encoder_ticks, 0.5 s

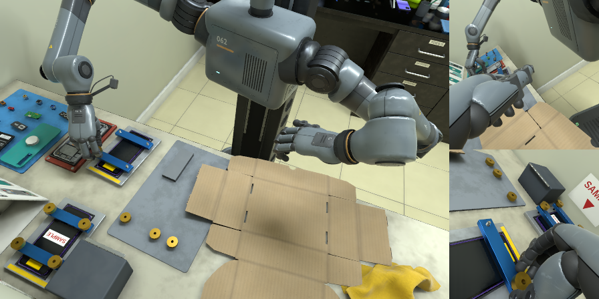R joints 101 93 -119 110 -60 29 155, 519 -220 871, -1 0 -100, 76 65 -1, 23, tips 16 27 123, 25 65 124, 6 67 124, -13 42 57. L joints -12 68 45 134 137 -103 -30, 296 288 1003, -20 -11 -97, -12 99 -9, 0, tips 67 -95 79, 27 -81 105, 6 -85 111, -16 -79 106. Torso joints 546. Camera 755 349 1516, -55 -33 -77, -57 82 5
3202,3102,694,3296,1360,2372,3808,23,16,27,123,25,65,124,6,67,124,-13,42,57,1909,2816,2564,3570,3602,873,1706,0,67,-95,79,27,-81,105,6,-85,111,-16,-79,106,546

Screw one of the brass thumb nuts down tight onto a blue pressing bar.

3113,3088,768,3252,1522,2442,3517,28,16,25,123,25,69,124,6,70,124,-13,40,64,1910,2817,2562,3569,3601,874,1706,0,67,-95,79,28,-81,105,6,-85,111,-16,-79,105,546
